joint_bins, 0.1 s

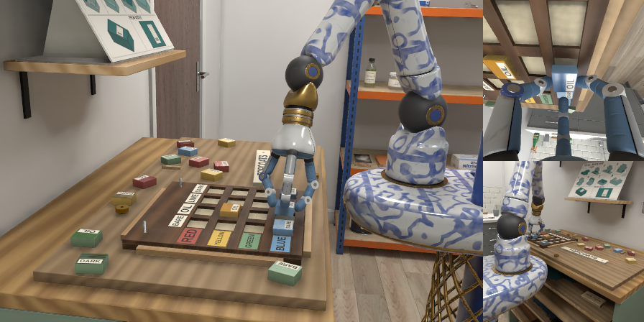R joints -22 17 21 121 17 26 -124, 365 336 73, 8 37 -92, -87 47 12, 37, tips 0 -27 146, 24 15 147, -21 12 145. Torso joints 544. Base. Camera 334 1241 418, 12 -95 -28, -99 -14 3

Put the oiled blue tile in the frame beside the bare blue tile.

128 128 128 129 127 127 127 40 128 128 128 128 128 128 128 128 128 128 128 128 128
